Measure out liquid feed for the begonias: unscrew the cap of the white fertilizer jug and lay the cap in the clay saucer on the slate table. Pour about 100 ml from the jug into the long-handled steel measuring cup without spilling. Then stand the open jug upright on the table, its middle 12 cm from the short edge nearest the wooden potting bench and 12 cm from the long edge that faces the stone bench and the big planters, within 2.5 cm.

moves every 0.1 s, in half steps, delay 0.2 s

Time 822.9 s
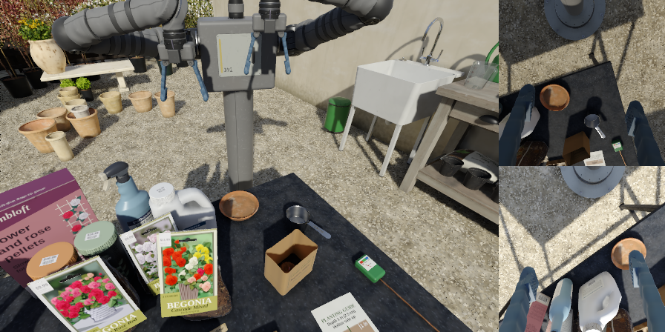C536 R445575447500600500600500498124e365529459 L514558462500600500600500498124e595511470

hold
R500500500500518500500 L499502496500498500500
R500500500500548500500 L495506493501494502500
R500500500500576500500 L489516483499484503500
R500500500500592500500 L485526471498476505500
R500500500500598500500 L479538461496466508500
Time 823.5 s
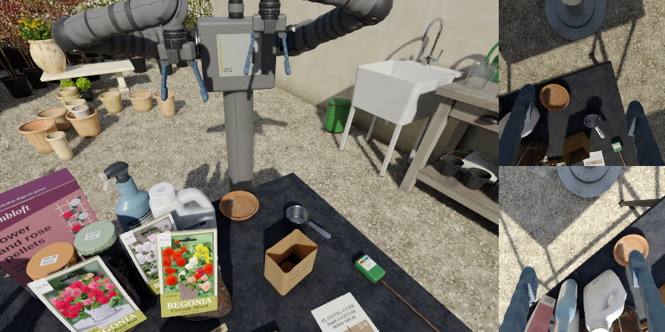C536 R445575447500600500599500486124e365529459 L514559461500600500600500500124e595511470

R500500500500600500500 L474546452496458512500
R500500500500602500500 L471552445497452514500
R500500500500602500500 L468554442495448517500
R500500500500602500500 L467556440496448518500
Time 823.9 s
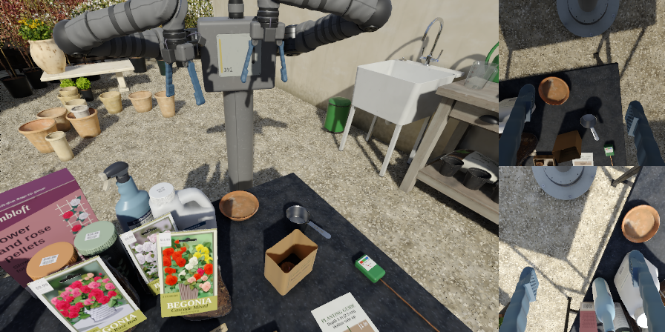C536 R445575447500600500579500439124e365531458 L510564455496600498598505517124e594516468

R500500500500602500500 L467556440497448520500
R500500500500602500500 L467556440497450520500
R500500500500602500500 L467556440498450522500
R500502500500602500500 L465554440498450522500
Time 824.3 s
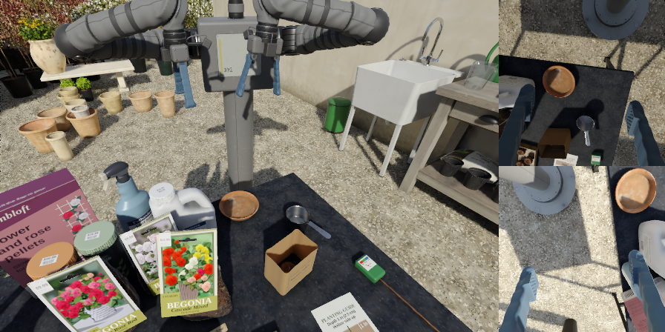C536 R445575447500600500543500410124e366533457 L506572447489599495591513540124e594525464

R500500500500600500500 L465554440498452524500e500582489
R500500500500600500500 L465554440499452526500
R500500500500600500500e507524491 L467554440502452527500
R500500500500602500500 L467556440502452529500
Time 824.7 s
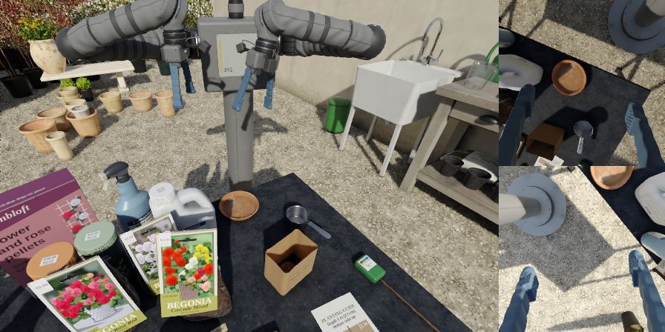C536 R445575447500600500484500401124e366535456 L500581437478597489573523564124e594536462

R500500500500602500500 L467556440502454529500
R500500500500602500500 L467556440503454531500
R500500500500602500500 L467554440505456532500
R500500500500602500500 L467554440505456532500
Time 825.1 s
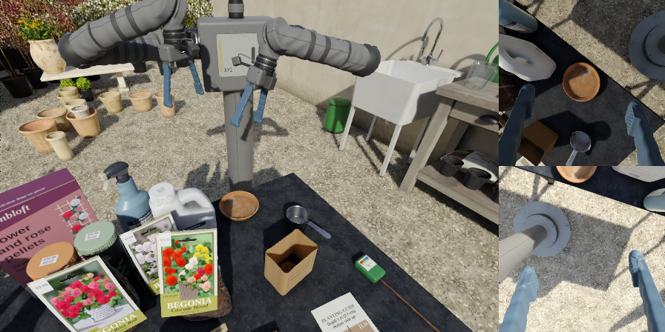C536 R445575447500600500436500424124e367539455 L495590428467593484550531580124e594549461

R500500500500602500500e504512494 L466554438508458533500
R500500500500602500500e505510496 L467554440508458533500
R500500500500602500500e502502499 L467554440509458535500
R500500500500602500500e502500499 L467554440509460537500
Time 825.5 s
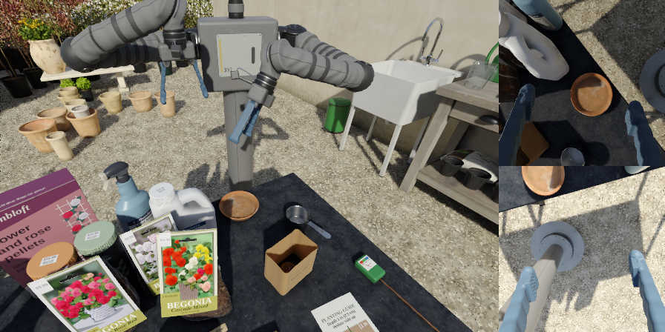C536 R445575447500600500405500468124e368541454 L490598418456587479525534590124e593562462

R500500500500602500500e502502499 L465554440509462537500
R500500500500600500500e500498500 L465554440512462538500
R500500500500600500500e501504497 L467554440512464538500
R500502500500602500500e500500500 L467554440513464540500
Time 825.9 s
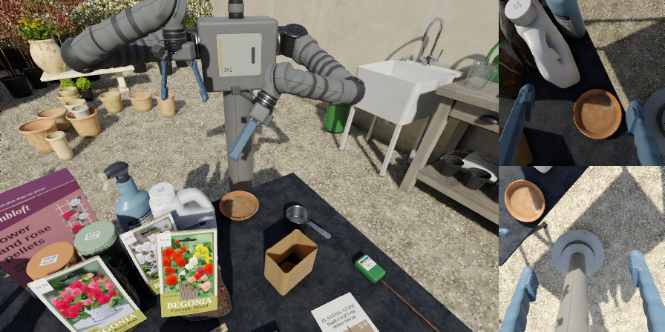C536 R445575447500600500401500514124e368542454 L485605410447581474502532595124e590576465

R500500500500602500500e500502500 L467554440513466542500
R500500500502602499500e502502499 L467554440514468544500
R500500500502602499500e500498500 L467554440514470544500
R500500500502602499500 L468550443515472541500
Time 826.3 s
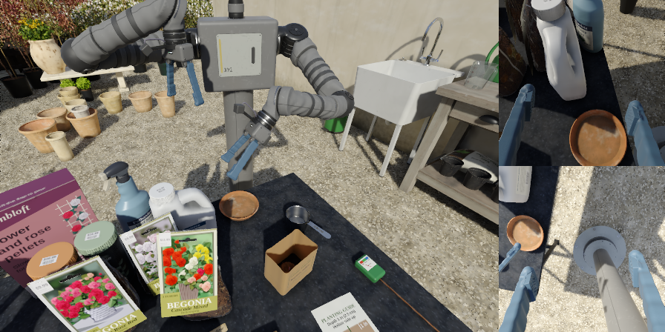C536 R445575447500600500426500568124e368542454 L480614400435569468476521595124e586590470

R500500500500602500500e498496501 L470546447514474538500
R500500500500602500500 L476538458512480532500
R500500500500600500500e500496500 L482528468507484525500
R500500500500582500500e499494503 L489518481504490518500
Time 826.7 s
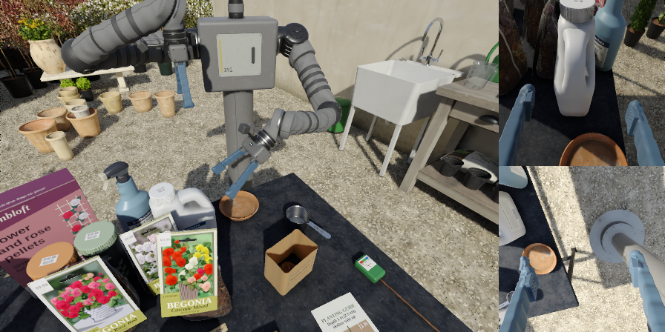C536 R445575447500600500472500596124e368542454 L475621391427558464460506591124e578602475

R500500500500554500500
L498504494
R500500500
hold
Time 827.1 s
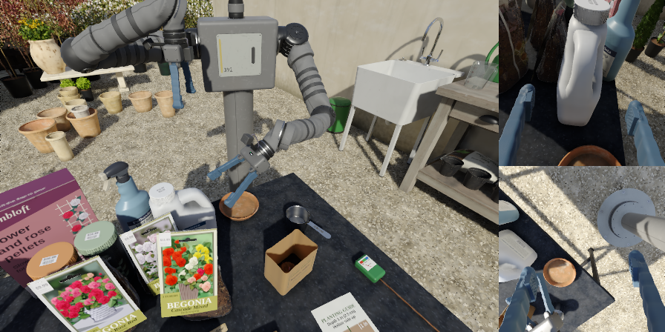C536 R445575447500600500512500599124e368542454 L473624388424552461455500589124e574607477

hold
L497502499
L492506496
L482512492
L466524483
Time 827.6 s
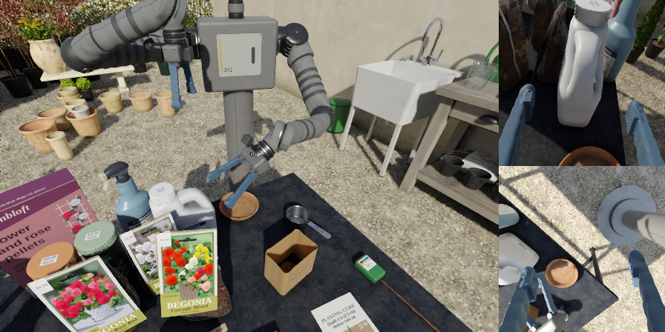C536 R445575447500600500515500599124e368541454 L473625388424551461454500589124e574607478

L447538473
L429552462
L416562457
L410566452
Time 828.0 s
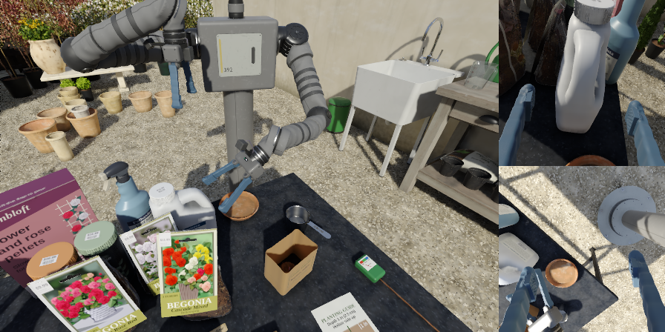C536 R445575447500600500515500599124e368541454 L469627386423551461455500589124e569608476

L410568452
L415562455
L423554460
L437540468
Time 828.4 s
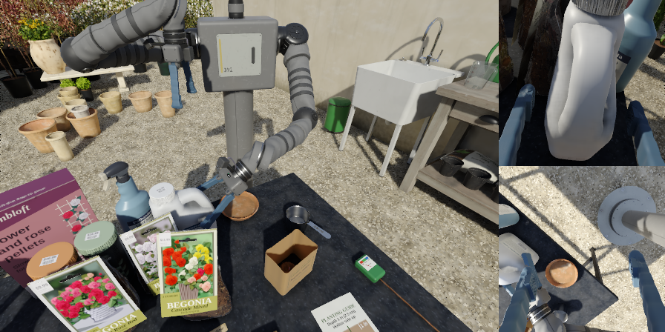C536 R445575447500600500515500599124e368541454 L454638378423551462455499589124e554607472

L450528474
L463516480
L471508485
L481504490
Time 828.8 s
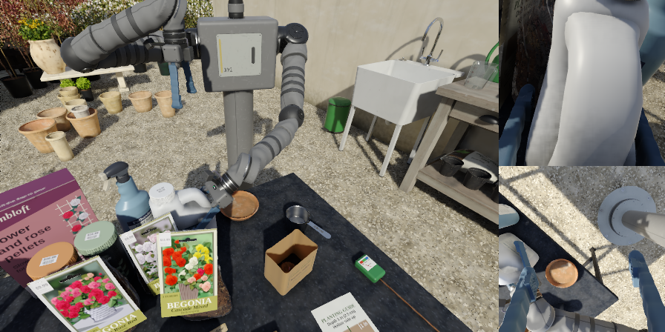C536 R445575447500600500515500599124e368541454 L445644373423551462455499589124e540603469

L485504495
hold
L493504498
hold
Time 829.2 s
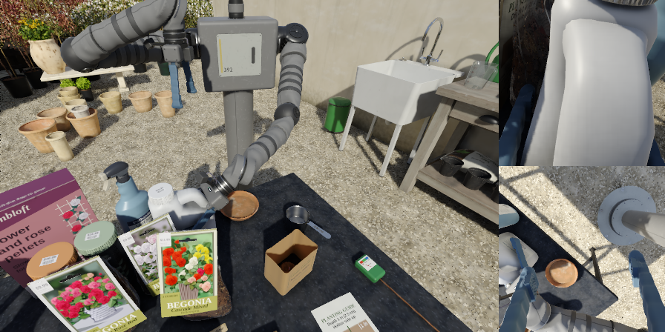C536 R445575447500600500515500599124e368541454 L442644371424552461454500589124e535600467

hold
hold
hold
L498504501498500501490
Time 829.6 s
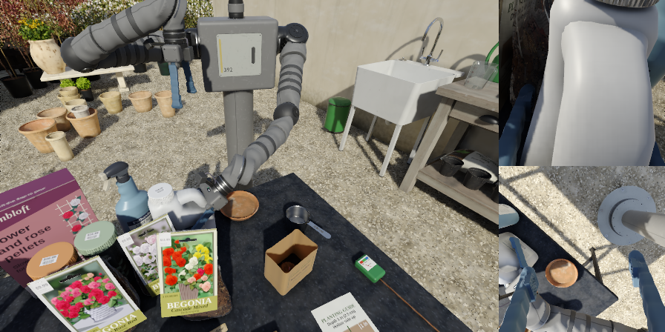C536 R445575447500600500515500599124e368541454 L442644371424552461454500589124e534599467

L498504501500500500490
L498504501501500502490
hold
L498504501499500503490
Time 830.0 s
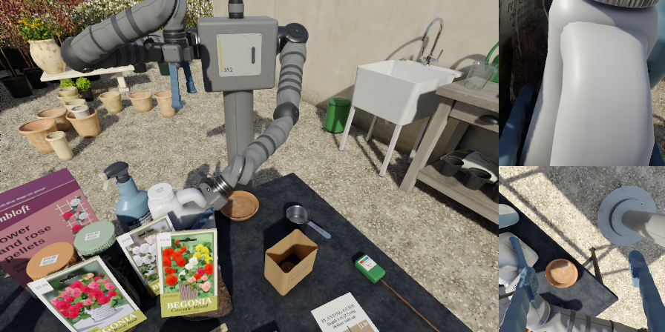C536 R445575447500600500515500599124e368541454 L441645371424552461454500589123e534599467

L498504501499500503490
L498504501499502503490
L498504501501502502490
L498504501501500502490
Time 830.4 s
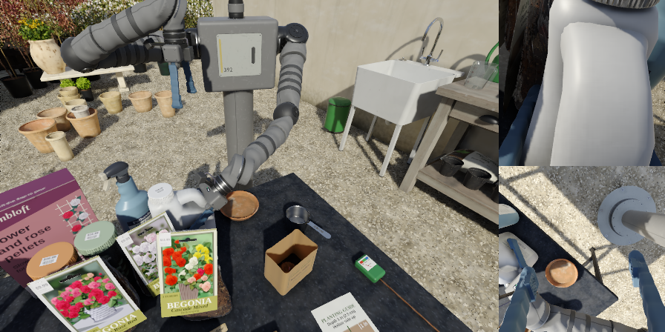C536 R445575447500600500515500599124e368541454 L441644371424552461454500589104e534599467

L498504501499500503490
L499504503499500503490
L499504503501500502490
L498504501501500502490
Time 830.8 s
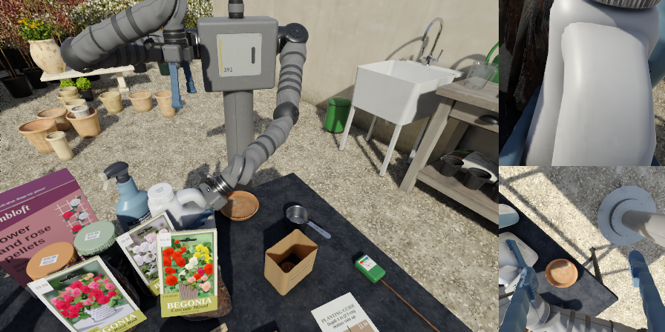C536 R445575447500600500515500599124e368541454 L441644371424552461454500589090e534599467

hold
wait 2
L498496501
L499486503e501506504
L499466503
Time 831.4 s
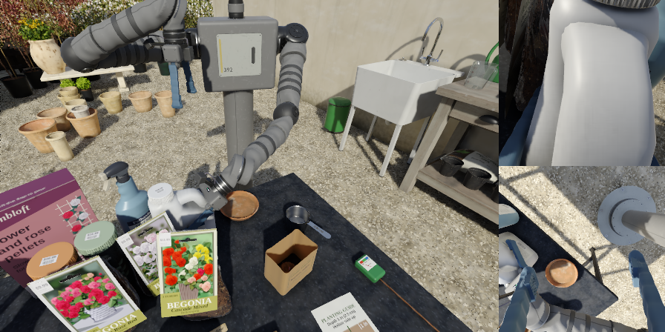C536 R445575447500600500515500599124e368541454 L441644371424552461454500589090e534599467

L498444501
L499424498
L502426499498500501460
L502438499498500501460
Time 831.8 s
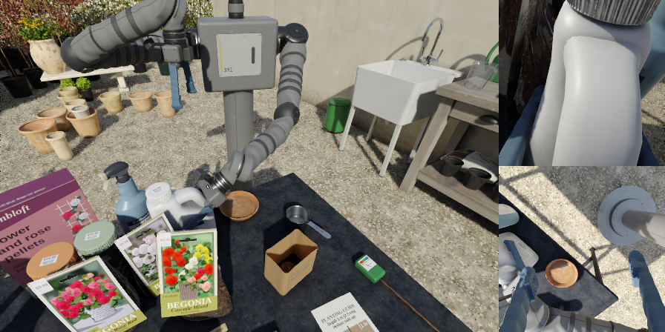C536 R445575447500600500515500599124e368541454 L441640371424552461454499589091e535600467

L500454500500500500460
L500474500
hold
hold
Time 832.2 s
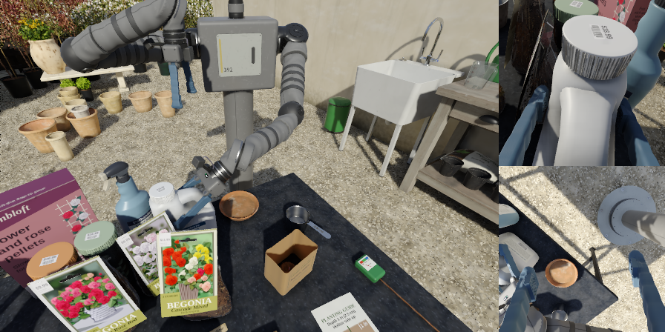C536 R445575447500600500515500599124e368541454 L441631371424551461454500589091e539598465

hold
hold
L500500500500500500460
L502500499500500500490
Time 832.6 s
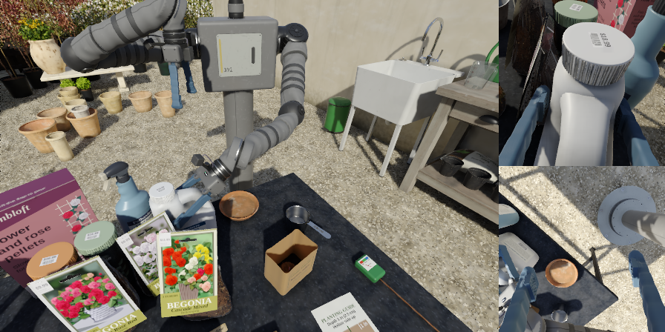C536 R445575447500600500515500599124e368541454 L441630371424552461454500589082e539597465

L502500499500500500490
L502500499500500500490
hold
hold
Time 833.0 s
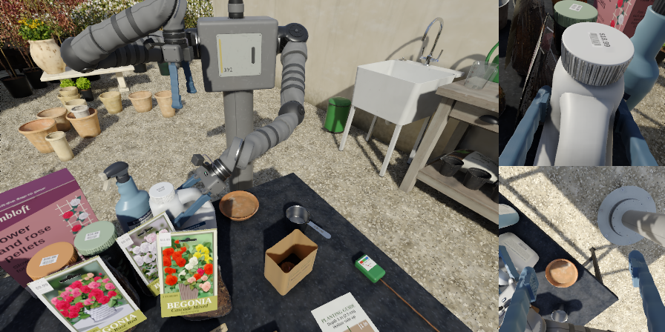C536 R445575447500600500515500599124e368541454 L441630371424552461454500589081e539597465

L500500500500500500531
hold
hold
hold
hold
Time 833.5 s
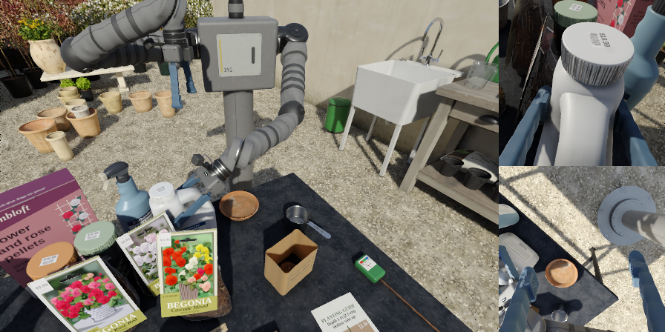C536 R445575447500600500515500599124e368541454 L441630371424552461454500589081e539597465

L500500500
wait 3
L501502502
L503508503
L508518505
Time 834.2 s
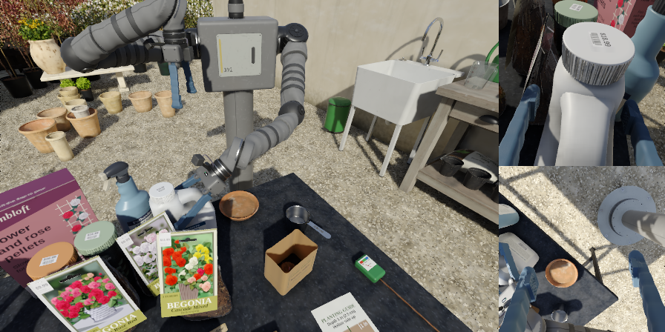C536 R445575447500600500515500599124e368541454 L441630371424552461454500589112e539597465

L513532506
L518546508
L518556508
L514562508
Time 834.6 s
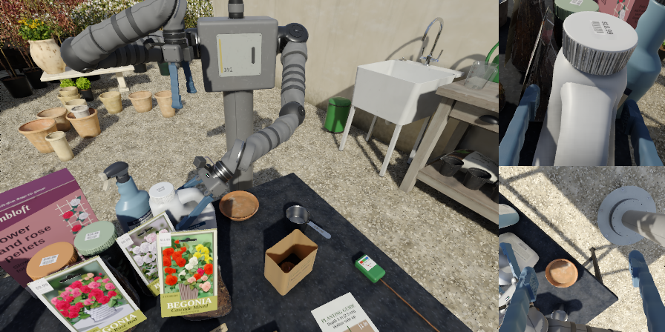C536 R445575447500600500515500599124e368541454 L442632372424552461454500589112e540598466

L505558502
L496548500
L490536495
L487524494
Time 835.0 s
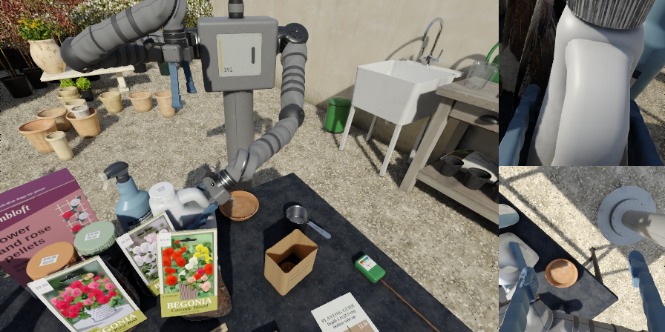C536 R445575447500600500515500599124e368541454 L444641373424552461454500589112e540602468

L486512492
L487504494
L490504495
hold
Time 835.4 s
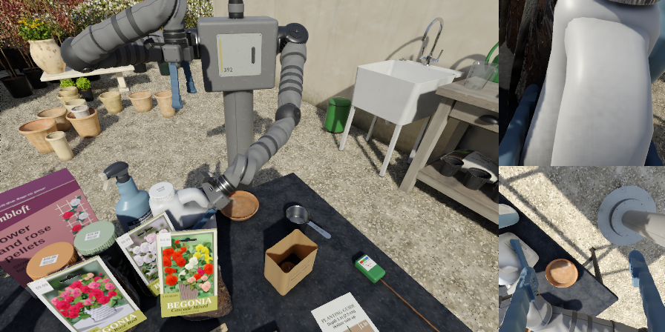C536 R445575447500600500515500599124e368541454 L443645372424552461454500589112e536601468

hold
hold
hold
L496504500499500503490
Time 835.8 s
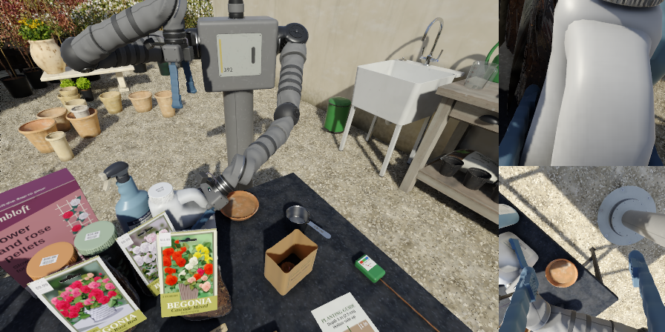C536 R445575447500600500515500599124e368541454 L442645371424552461454500589112e535600467

L496504501499500503490
L496504501499500503490
hold
L496504501499500503490
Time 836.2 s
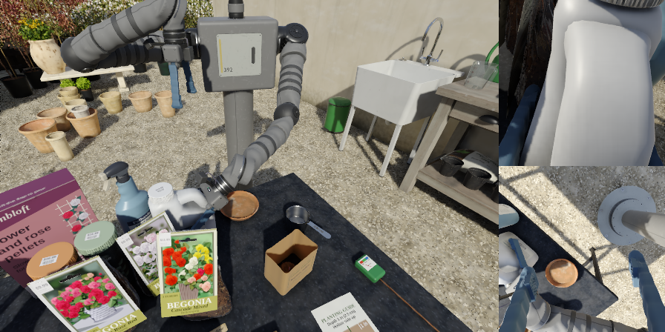C536 R445575447500600500515500599124e368541454 L442645371424552461454500589106e535600467

L496504501499500503490
L498504501499500503490
hold
L498504501499500503490
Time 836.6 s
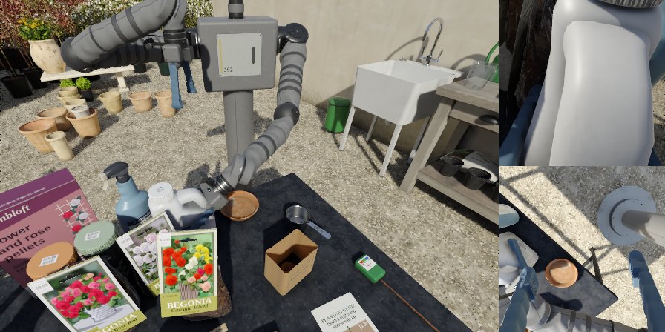C536 R445575447500600500515500599124e368541454 L442645371424552461454500589102e535600467

L498504501499500503490
L498504501501500502490
hold
L498504501499500503490
L498504501499500503490
